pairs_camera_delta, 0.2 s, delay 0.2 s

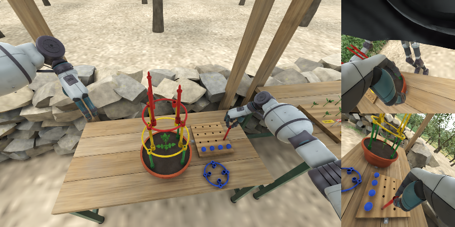R 397 79 917, 0 70 71, -97 -18 17, 0, tips 21 45 153, 24 70 155, 9 54 92. L -368 -11 605, 1 71 70, -77 -44 46, 56, tips 22 -19 153, 33 -96 154, 9 -96 154. Head 3 46. Camera 909, 0 -70 -72

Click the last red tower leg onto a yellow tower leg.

R: position x=+0 y=-10 z=-10 thumb thumb_x=+1 thumb_y=+9 thumb_z=-3 index index_x=+1 index_y=-9 index_z=-3 middle middle_x=+0 middle_y=-1 middle_z=-7 | L: position x=+0 y=+0 z=+0 grip=-1 thumb thumb_x=+0 thumb_y=+0 thumb_z=+0 index index_x=+0 index_y=+0 index_z=+0 middle middle_x=+0 middle_y=+0 middle_z=+0
